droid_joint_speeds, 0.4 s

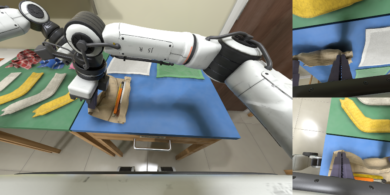R joints 92 -6 -80 87 -91 78 8, 360 206 867, 2 37 -93, 100 -7 -1, 2. L joints 103 50 -101 78 129 -78 111, 527 206 877, -3 -55 -84, 100 -5 -1, 3. Torso joints 219. Base. Head 0 52. Camera 145 0 1182, 62 0 -78, 0 -100 0

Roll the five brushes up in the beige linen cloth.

[-0.15, -0.05, -0.08, -0.04, -0.16, -0.24, -0.01, 0.96, -0.31, 0.16, 0.07, -0.24, 0.34, 0.02, -0.50, 0.96, -0.003, 0.000, 0.000, 0.000, 0.00, 0.00]
